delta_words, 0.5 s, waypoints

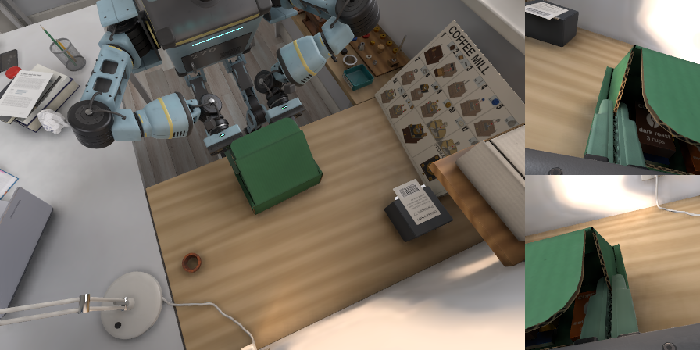R -115 718 338, 43 27 -86, -90 1 -44, 2. L 69 722 432, 44 27 -86, -89 -4 -46, 2. Base. Camera 816, -5 91 40, 100 6 0

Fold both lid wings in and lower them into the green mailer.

R right 0 tipaway 0 open 12 L right 2 tipaway 0 close 1 B500500500
